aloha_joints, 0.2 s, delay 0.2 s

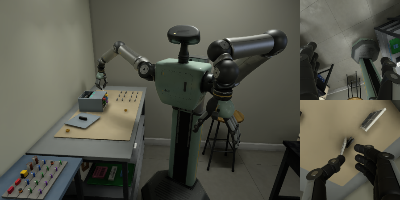R joints 27 118 -126 57 14 56 101, -85 -867 107, 4 -2 -100, 96 -28 4, 19, tips 0 -19 145, 23 17 146, 0 18 146, -23 17 147. L joints -24 142 34 100 -79 45 -139, 495 341 330, 0 0 -100, 0 -100 0, 126, tips 0 76 145, 23 -74 147, 0 -74 147, -23 -74 147. Torso joints 692. Base. Camera 1139 472 718, -77 -50 -39, -55 83 2
[-0.422, 2.476, 0.599, 1.739, -1.371, 0.783, -2.422, 1.00, 0.000, 0.076, 0.145, 0.023, -0.074, 0.147, 0.000, -0.074, 0.147, -0.023, -0.074, 0.147, 0.474, 2.064, -2.194, 1.002, 0.236, 0.980, 1.770, 0.15, 0.000, -0.019, 0.145, 0.023, 0.017, 0.146, 0.000, 0.018, 0.146, -0.023, 0.017, 0.147, 0.692, 0.000, 0.000, 0.000]

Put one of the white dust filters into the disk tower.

[-0.424, 2.478, 0.599, 1.737, -1.370, 0.783, -2.422, 1.00, 0.000, 0.076, 0.145, 0.023, -0.074, 0.147, 0.000, -0.074, 0.147, -0.023, -0.074, 0.147, 0.606, 2.100, -2.205, 1.021, 0.048, 0.950, 2.008, 0.16, 0.000, -0.020, 0.145, 0.023, 0.017, 0.146, 0.000, 0.018, 0.146, -0.023, 0.017, 0.147, 0.692, 0.000, 0.000, 0.000]
